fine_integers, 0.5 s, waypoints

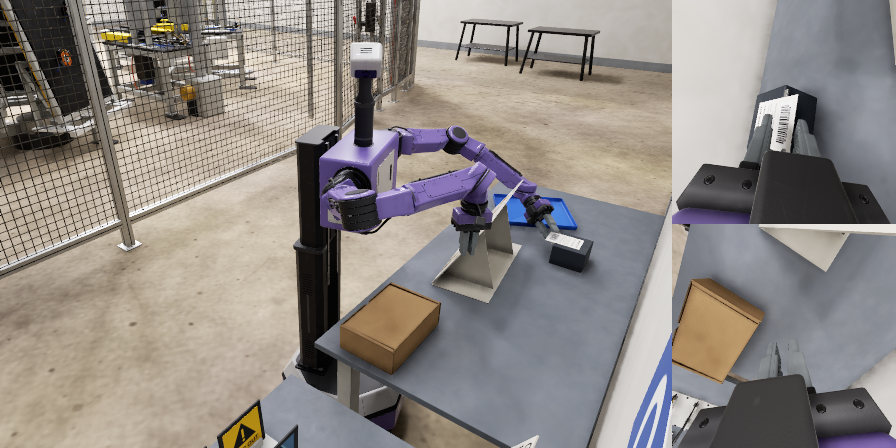R 440 -251 1031, 0 0 -100, 88 47 0, 13. L 688 267 865, 53 -75 -41, -48 13 -87, 30. Base. Camera 521 -1458 1733, -32 82 -47, 93 36 0
44048,-25069,103104,-16165,-26921,8,1300,68814,26716,86520,-11317,22381,-16113,2992,0,0,0

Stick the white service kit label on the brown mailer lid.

44025,-25048,103118,-16166,-26921,7,1300,69164,26214,86279,-11391,22363,-16036,0,-9,0,9
